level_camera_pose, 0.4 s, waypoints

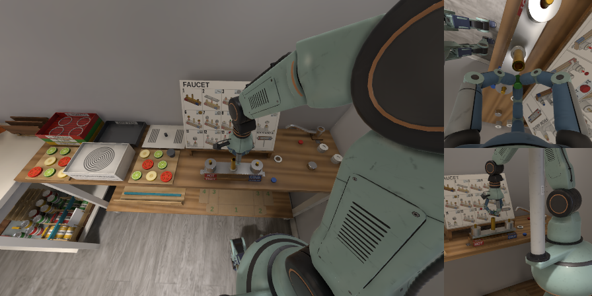R 67 538 329, 1 100 0, 13 0 99, 9, tips 0 -13 131, 11 6 132, -11 6 132. Base. Camera 689, 0 82 57, 100 0 0
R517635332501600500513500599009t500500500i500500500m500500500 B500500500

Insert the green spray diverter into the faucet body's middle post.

R515635332500600500513500599000t500502499i496498497m504498497
